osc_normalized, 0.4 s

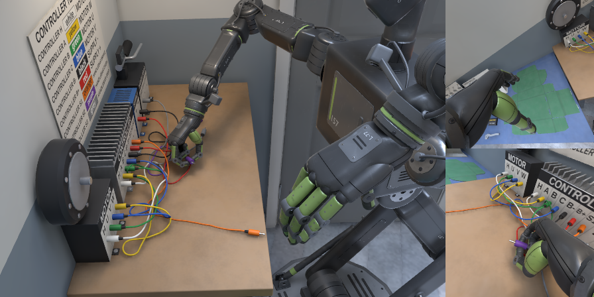R 428 -210 884, -12 41 -91, 96 29 0, 0, tips 17 36 104, 19 57 108, 7 45 63, -10 43 56, -22 42 51. L 329 333 1232, 0 0 -100, -100 0 0, 96, tips 15 12 123, 21 -106 124, 4 -106 125, -13 -107 122, -28 -104 102. Base. Camera 548 653 1634, -19 -76 -63, -97 26 -2

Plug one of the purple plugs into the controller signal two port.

[0.000, -0.017, 0.097, -0.003, 0.010, -0.014, 1.00, 0.000, 0.000, 0.000, 0.000, 0.000, 0.000, 0.000, 0.000, 0.000, 0.000, 0.000, 0.000, 0.000, 0.000, 0.000, 0.000, 0.000, 0.000, 0.000, 0.000, 0.000, -1.00, 0.000, 0.000, 0.000, 0.000, 0.000, 0.000, 0.000, 0.000, 0.000, 0.000, 0.000, 0.000, 0.000, 0.000, 0.000, 0.000, 0.000, 0.000]
